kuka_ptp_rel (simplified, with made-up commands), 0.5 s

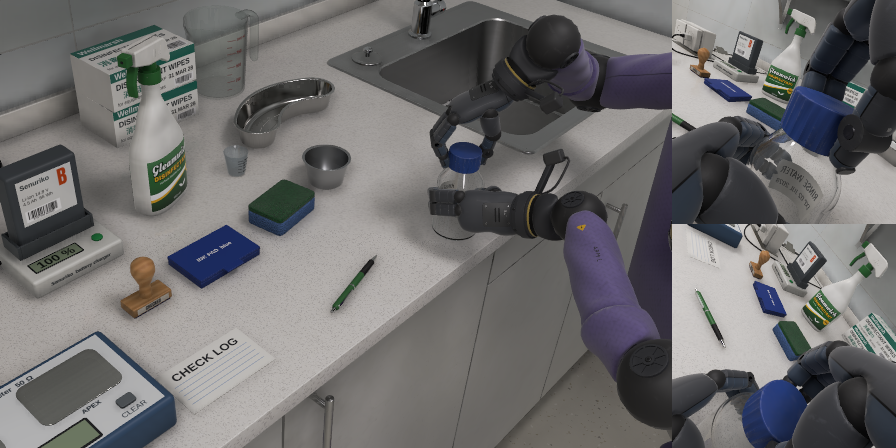R joints 35 55 -18 136 48 -102 49, 413 -306 127, -1 0 -100, 100 -6 -1, 36, tips 14 16 106, 26 68 107, 7 68 107. L joints 57 -18 -89 77 -8 -59 144, 411 -301 58, 17 -87 -47, -98 -19 0, 59, tips 18 -5 106, 26 -80 107, 7 -80 107. Torso joints 422. Camera 668 676 735, -6 -80 -60, -100 4 5

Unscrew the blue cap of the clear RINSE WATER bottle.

R: PTP_REL {A1 -4.42, A2 4.65, A3 5.57, A4 -5.40, A5 14.23, A6 13.91, A7 -23.43}
R: GRIP(22.3)
L: GRIP(44.9)
